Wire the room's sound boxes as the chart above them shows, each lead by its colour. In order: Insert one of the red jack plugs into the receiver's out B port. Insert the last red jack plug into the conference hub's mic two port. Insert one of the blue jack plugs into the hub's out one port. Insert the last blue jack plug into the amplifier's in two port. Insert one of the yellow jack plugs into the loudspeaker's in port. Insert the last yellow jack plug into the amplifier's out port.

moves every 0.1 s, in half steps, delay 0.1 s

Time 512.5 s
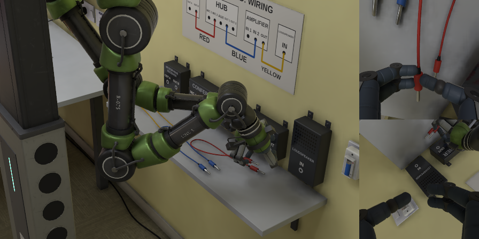C529 R562698567546566560472447580023t500479629i512519631m488519631e460700556 L554749624504600496569500572003t500509624i512490629m488488630e456686633

hold
hold
hold
L500498502
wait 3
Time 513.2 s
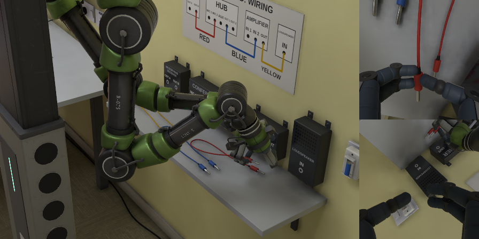C529 R562698567546566560472447580023t500479629i512519631m488519631e460700556 L554749624504600496569500572003t500509624i512490629m488488630e456686633

hold
L483492516500498500500
L467482535496494500500
L445472561488482501500
L431464581480472502500
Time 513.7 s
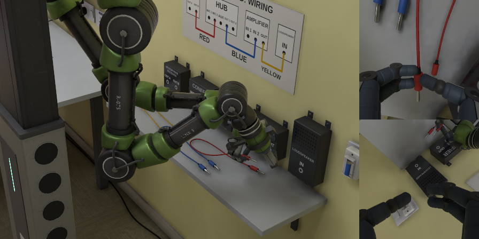C529 R562698567546566560472447580023t500479629i512519631m488519631e460700556 L552748626504600495568501573003t500509624i512490629m488488630e454687634

L422464594476464502500
L419468598474462502500
L419478600474462502500
L419486602474462502500
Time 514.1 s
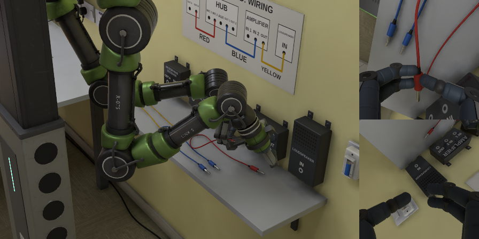C529 R562698567546566560472447580023t500479629i512519631m488519631e460700556 L539742643506598481551513585003t500509624i512490629m488488630e442694642

L419494604474460504500
L419498604474460504500
L419502604474460504500
L419504604474462502500
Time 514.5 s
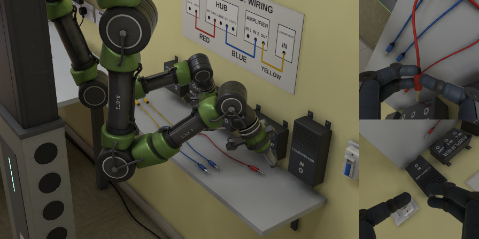C529 R562698567546566560472447580023t500479629i512519631m488519631e460700556 L525741660510594468530528591003t500509624i512490629m488488630e431697648

L419504604474462502500
L419504604474462502500
L419504604474460504500
L419506604474460504500
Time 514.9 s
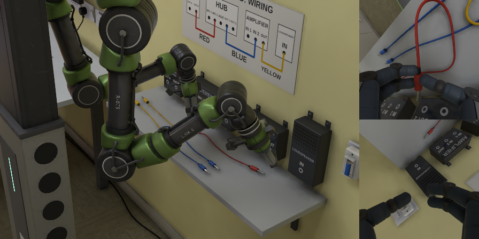C529 R562698567546566560472447580023t500479629i512519631m488519631e460700556 L514741675517589458511541591003t500509624i512490629m488488630e423699652

L419504604474460504500
L419504604474462502500
L419504604474462502500
L419504604474462502500
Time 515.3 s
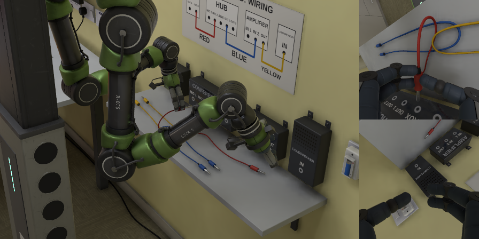C529 R562698567546566560472447580023t500479629i512519631m488519631e460700556 L498742695527581448487557581003t500509624i512490629m488488630e419699655

L419504602474460504500
L421504604476462504500
L428504609482472504500
L440504612488484501500
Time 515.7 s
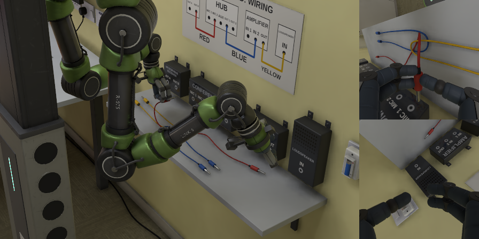C529 R562698567546566560472447580023t500479629i512519631m488519631e460700556 L485743713539573444469568567003t500509624i512490629m488488630e419698662

L473506597
L503506572
L516502541
hold
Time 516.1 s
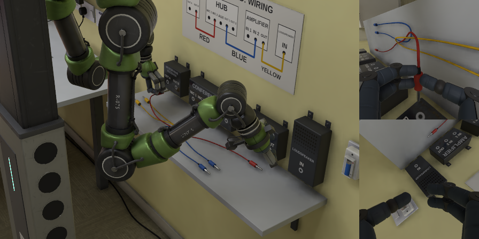C529 R562698567546566560472447580023t500479629i512519631m488519631e460700556 L481744729541570442466571562003t500509624i512490629m488488630e422695673

L502498504
hold
hold
hold
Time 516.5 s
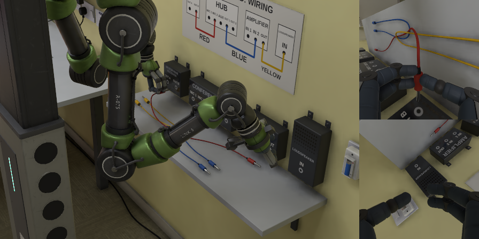C529 R562698567546566560472447580023t500479629i512519631m488519631e460700556 L482744730541571443466570563003t500509624i512490629m488488630e423694676

hold
hold
L500500496
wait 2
L500498498
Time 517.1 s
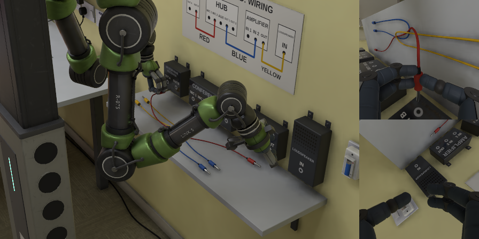C529 R562698567546566560472447580023t500479629i512519631m488519631e460700556 L482744730541571443466570563003t500509624i512490629m488488630e423694675

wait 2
L502498502
L509498507
L515498513
L520498516
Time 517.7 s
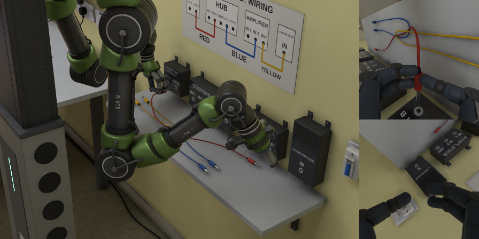C529 R562698567546566560472447580023t500479629i512519631m488519631e460700556 L483744731541571443466570563003t500509624i512490629m488488630e423694676

L517498514
L515498513
L513498509
L511498507
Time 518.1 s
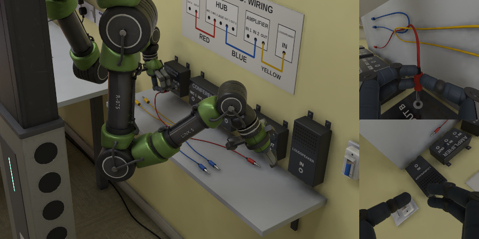C529 R562698567546566560472447580023t500479629i512519631m488519631e460700556 L486744733541571443466570563003t500509624i512490629m488488630e425692679

L511498507
L511498507502498500500
L511498509504494496500
L511496509505488489500
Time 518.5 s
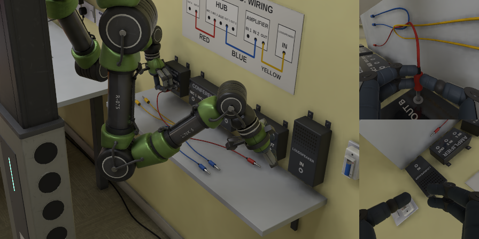C529 R562698567546566560472447580023t500479629i512519631m488519631e460700556 L488744735541571443466570563003t500509624i512490629m488488630e427691681

L511496509507486485500
L509494509509484485500
L509494509507488489500
hold
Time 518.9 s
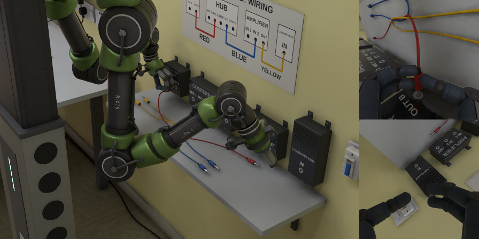C529 R562698567546566560472447580023t500479629i512519631m488519631e460700556 L490744736550570449466570563003t500509624i512490629m488488630e425692679

hold
L500496504
hold
hold
L503494506
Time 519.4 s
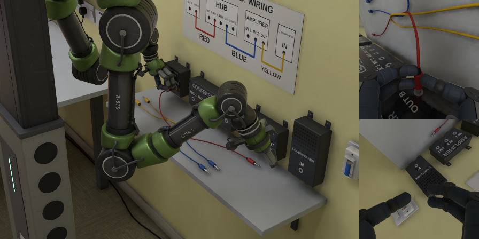C529 R562698567546566560472447580023t500479629i512519631m488519631e460700556 L491744737552570451466570563003t500509625i512490629m488489630e425693678

L505494510
L509494513
L511494515
L514494517
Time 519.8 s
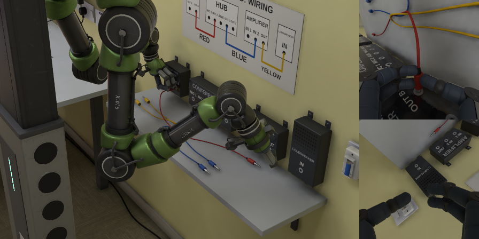C529 R562698567546566560472447580023t500479629i512519631m488519631e460700556 L491744737552570450466570562003t500509625i512490629m488488630e425692679

L516494517
L516494517
L511494513
L507494511
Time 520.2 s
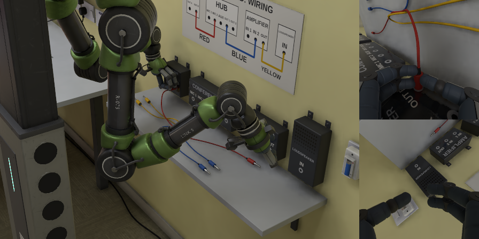C529 R562698567546566560472447580023t500479629i512519631m488519631e460700556 L493744739552570450466570563003t500509625i512490629m488488630e426691680

hold
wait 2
L509494511
L511494513
hold
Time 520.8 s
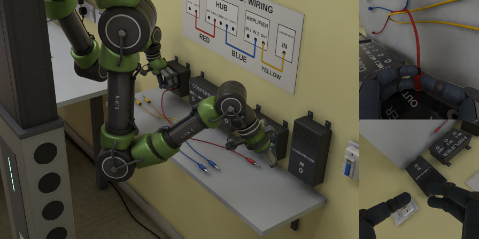C529 R562698567546566560472447580023t500479629i512519631m488519631e460700556 L493744739552570450466570563003t500509625i512490629m488488630e427691681

hold
L507494511
L503494508
L498494504
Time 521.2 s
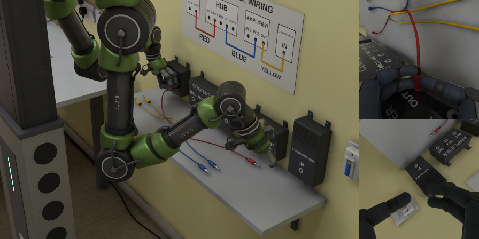C529 R561698567546565560472447580023t500479629i512519631m488519631e460700556 L493744739552570450466570563003t500509625i512490629m488488630e427691681

L496494502
L496494502
L496494502
hold
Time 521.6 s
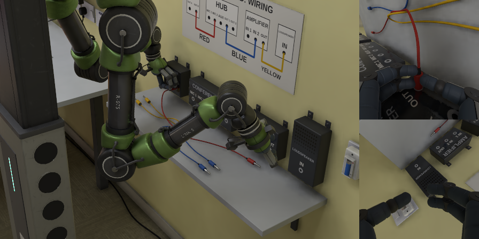C529 R562698567546566560472447580023t500479629i512519631m488519631e460700556 L493744739552570451466570563003t500509625i512490629m488488630e426692680

hold
Lt500483488i500516490m500517489
Lt500493496i500506495m500508494
Lt500506503i500494500m500496499
Lt500511504i500490501m500492500
Lt500513505i500490502m500491501
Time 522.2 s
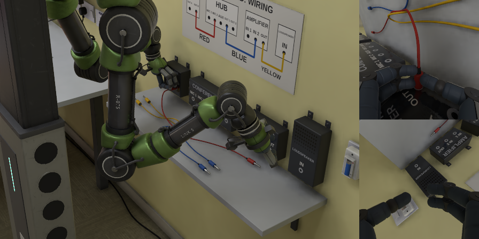C529 R562698567546566560472447580023t500479629i512519631m488519631e460700556 L493744739552570451466570563005t500510625i512489629m488488630e426692680

Lt500508503i500493501
Lt500503501i500498501m500497501
hold
L492490499t500499500m500501500
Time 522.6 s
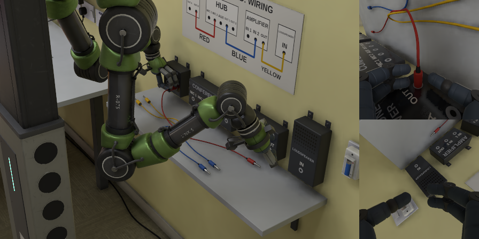C529 R562698567546566560472447580023t500479629i512519631m488519631e460700556 L493744739553570451466570563025t500522630i512479631m488479631e426692680

L478472502
L455452496502500500500
L432436482504500498500
L432434456508502495500
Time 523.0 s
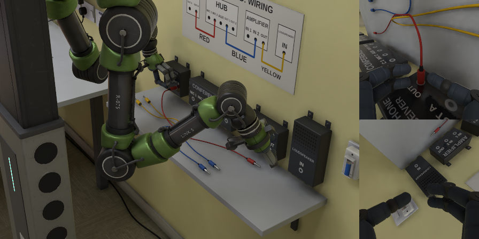C529 R562698567546566560472447580023t500479629i512519631m488519631e460700556 L488739739553570452466569563024t500521630i512480631m488480631e425692679

L457444422509502493500
L495462398511502493500
L531480385511502493500
L555492382511502493500
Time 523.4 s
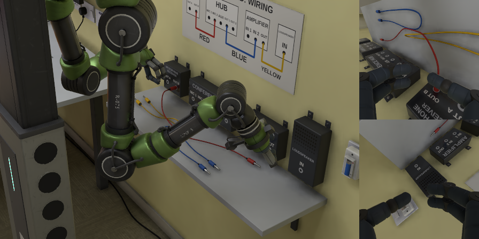C529 R562698567546566560472447580023t500479629i512519631m488519631e460700556 L482730727555571456468566568023t500521630i512480631m488480631e418697667

L566498383513502493500
L568500385513502493500
L566500383513502491500
L566498383511502491500
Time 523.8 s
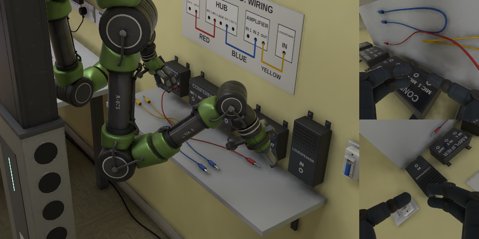C529 R562698567546566560472447580023t500479629i512519631m488519631e460700556 L494730707557573461471562573023t500521630i512480631m488480631e413700654

L566498383511502491500
L566498385513502493500
L566498385513502493500
L566498385513502491500
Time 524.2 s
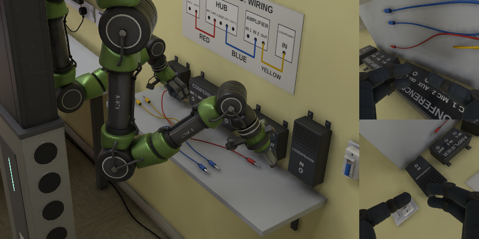C529 R562698567546566560472447580023t500479629i512519631m488519631e460700556 L506730687560573466474557578023t500521630i512480631m488480631e408701646

L566498385513502491500
L566500385513502491500
L568500385513502491500
L568500385511504491500
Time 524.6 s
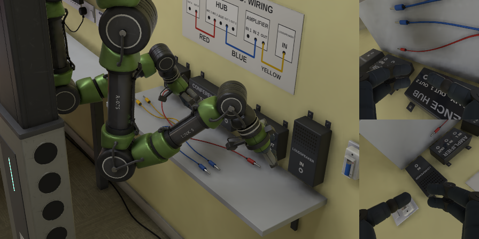C529 R562698567546566560472447580023t500479629i512519631m488519631e460700556 L518730668563573472478551583023t500521630i512480631m488480631e406701645

L566498385511504493500
L566500385511502493500
L570504389513502493500
L575522401513502491500
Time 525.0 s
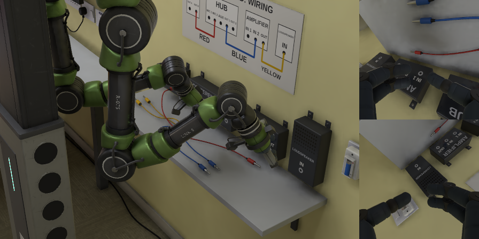C529 R562698567546566560472447580023t500479629i512519631m488519631e460700556 L530730649565572477481546587023t500521630i512480631m488480631e411701645

L581544418513502491500
L587564438511502493500
L590576453
L581576464
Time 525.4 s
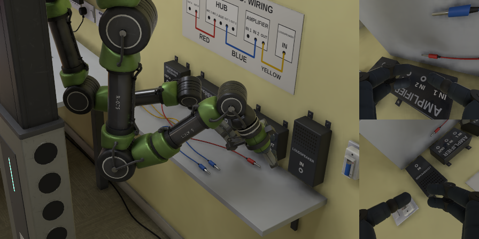C529 R562698567546566560472447580023t500479629i512519631m488519631e460700556 L544738635568571482484539590023t500521630i512480631m488480631e422699643

L566564474
L543544484
L521522492
hold
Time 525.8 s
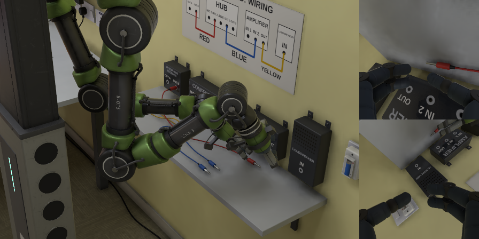C529 R562698567546566560472447580023t500479629i512519631m488519631e460700556 L556748631568571482484539591023t500521630i512480631m488480631e434696640

hold
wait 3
L498498502
hold
L496498502
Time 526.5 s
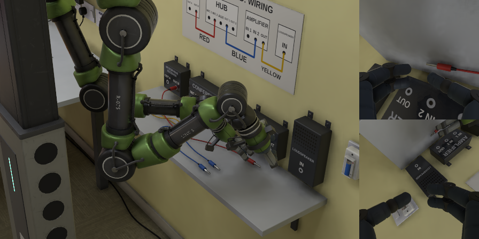C529 R562698567546566560472447580023t500479629i512519631m488519631e460700556 L556749631568571482484539591023t500521630i512480631m488480631e436696640

L496498502
hold
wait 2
L503504506
L507512511
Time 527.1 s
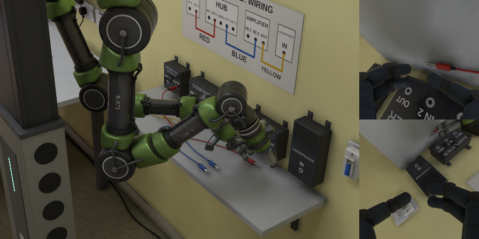C529 R562698567546566560472447580023t500479629i512519631m488519631e460700556 L556749631568571482484539591023t500521630i512480631m488480631e436696640

L516522519
L520528524500502498500
L520526524
L516522521
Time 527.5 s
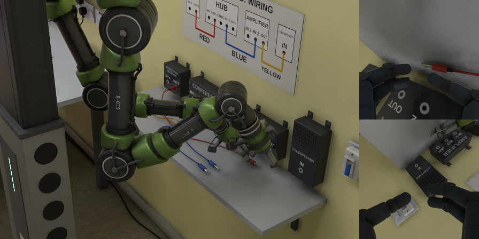C529 R562698567546566560472447580023t500479629i512519631m488519631e460700556 L559753634569570481485539591023t500521630i512480631m488480631e438695640

L516516517
L520512518
L520510518
L518510518
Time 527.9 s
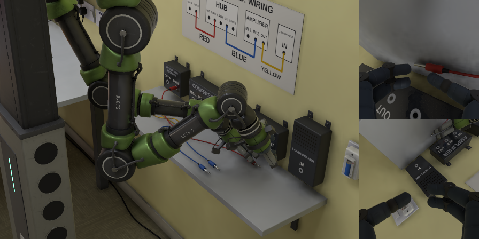C529 R562698567546566560472447580023t500479629i512519631m488519631e460700556 L562756637569570481485539591023t500521630i512480631m488480631e442694641

L515514515
L511518511t500501500
L505518508
L500516502
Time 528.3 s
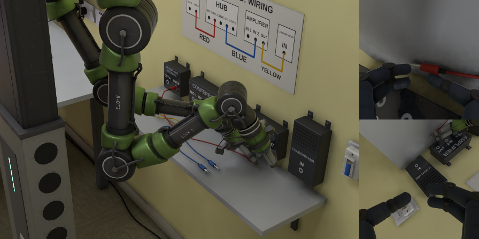C529 R562698567546566560472447580023t500479629i512519631m488519631e460700556 L566758640569570481485539591022t500519629i512480631m488480631e446692641

L494512499t500503501
L487510495
L485500489
L476498484t500501501
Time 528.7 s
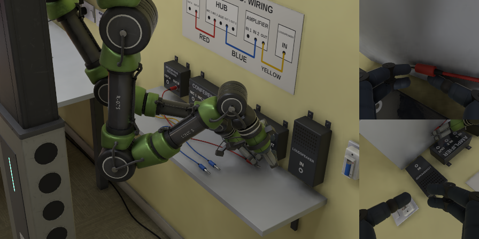C529 R562698567546566560472447580023t500479629i512519631m488519631e460700556 L565760639569570481485539591024t500521629i512480631m488480631e446692641

L470500479
L463500473
L461500471
L461500471
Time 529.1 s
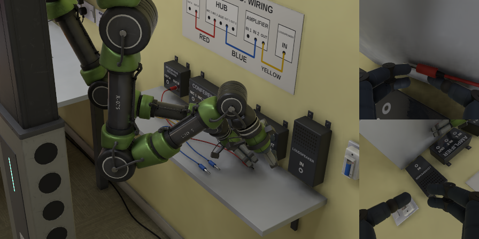C529 R562698567546566560472447580023t500479629i512519631m488519631e460700556 L561760636569570481485539591024t500521629i512480631m488480631e442694641

L463500473
L466500475
L470500481
L476498484
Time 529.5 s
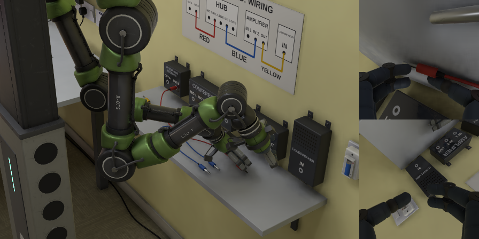C529 R562698567546566560472447580023t500479629i512519631m488519631e460700556 L555760631569570481485539591024t500521629i512480631m488480631e436696640

L487484491500502502500
L494470499502506504500
L500466502509518507500
L498474504515528511500
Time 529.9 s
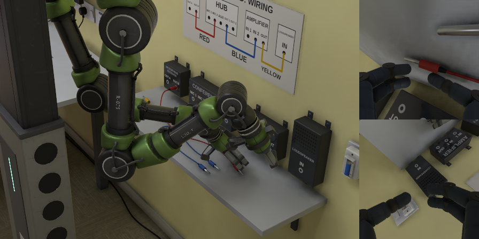C529 R562698567546566560472447580023t500479629i512519631m488519631e460700556 L553757630567571480486538591024t500522630i512480631m488480631e434697640

L498482504519536514500
L496484504522538516500
L496486504522540516500t500499500
L494488503522540516500
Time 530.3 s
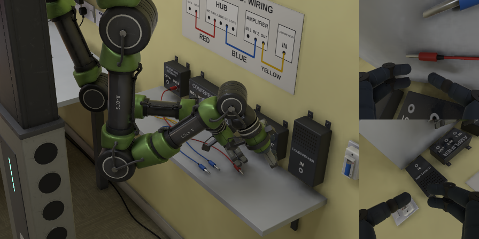C529 R562698567546566560472447580023t500479629i512519631m488519631e460700556 L553754630558578476500529596024t500522630i512480631m488480631e435696640

L494488505522540516500
L492488505522540516500
L492490505522540516500
L492492503522540516500
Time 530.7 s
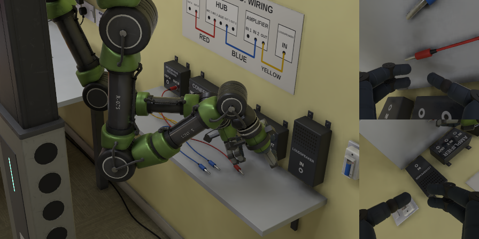C529 R562698567546566560472447580023t500479629i512519631m488519631e460700556 L552753631542587475524516596023t500521630i512480631m488480631e438695640

L492492503522540516500
L490492503522540516500
L490492503522540516500
L490492503522540516500
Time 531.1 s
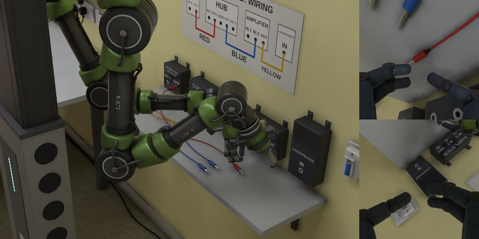C529 R562698567546566560472447580023t500479629i512519631m488519631e460700556 L550752631528594478545507589023t500521630i512480631m488480631e441694640

L490492503522540516500
L490492503522538516500
L492492503522538516500
L492494503522538516500
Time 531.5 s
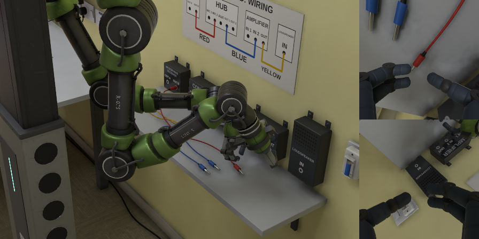C529 R562698567546566560472447580023t500479629i512519631m488519631e460700556 L549751632514598486564502577023t500521630i512480631m488480631e443693639

L492494503519534512500
L492496503515526511500
hold
L496498500
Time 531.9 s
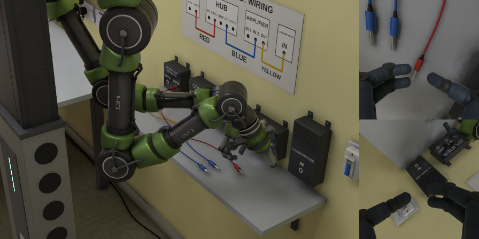C529 R562698567546566560472447580023t500479629i512519631m488519631e460700556 L547750633504600495577500563023t500521630i512480631m488480631e446692638

L498498500500502500500
L498498500
hold
hold
L498504500500506500500
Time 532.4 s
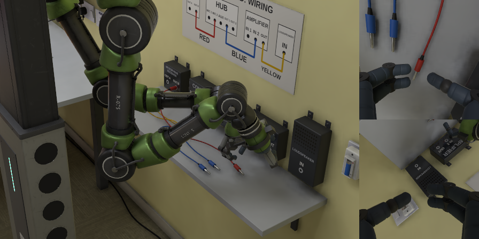C529 R562698567546566560472447580023t500479629i512519631m488519631e460700556 L547750633503600495578500562023t500521630i512480631m488480631e446692638

L498512500500514500500
L498524502500524500500
L498532504500530500500
L498538504500532500500
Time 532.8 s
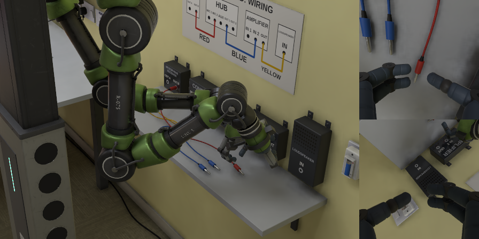C529 R562698567546566560472447580023t500479629i512519631m488519631e460700556 L547753633503600495584500555023t500521630i512480631m488480631e446692639

L498540504500528500500
L498538502500520498500
L498534500
L498526500
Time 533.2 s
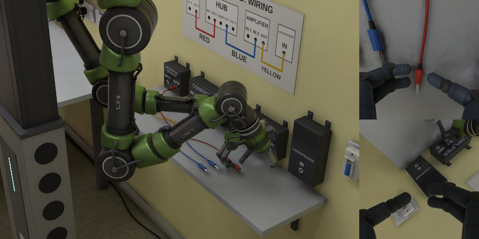C529 R562698567546566560472447580023t500479629i512519631m488519631e460700556 L548760633502600495591500541023t500521630i512480631m488480631e445692640

L498518500
hold
Lt500501500
hold
hold
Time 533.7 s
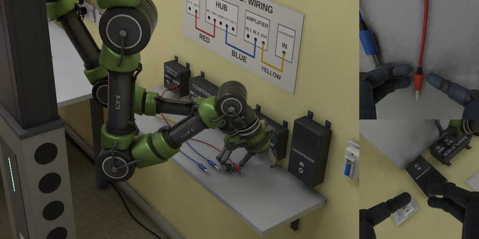C529 R562698567546566560472447580023t500479629i512519631m488519631e460700556 L548762633502600495591500541023t500520629i512480631m488480631e446692640

Lt500496501i500505500m500505500
hold
Lt500496501i500505500m500505500
Lt500495501i500505500m500505500
Li500505500m500505500
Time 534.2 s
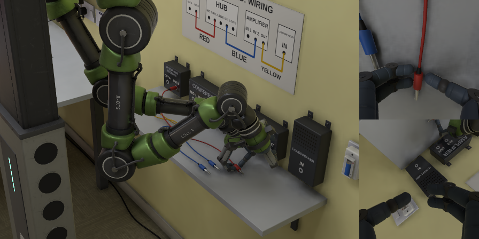C529 R562698567546566560472447580023t500479629i512519631m488519631e460700556 L548762633503600495591500541015t500517629i512484631m488485631e446692640

Lt500495500i500505500m500505500
Lt500501500i500505500m500500499
Lt500495497i500504498m500504497
Lt500485490i500511493m500513493
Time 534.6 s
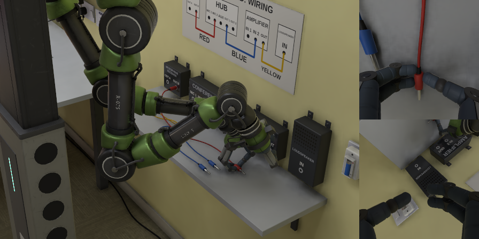C529 R562698567546566560472447580023t500479629i512519631m488519631e460700556 L548762633503600495591500541008t500514630i512489631m488487632e446692640

Lt500477482i500517488m500519488
L496498500t500476479i500519486m500521486
L496490500t500478481i500519487
L498478500t500479484
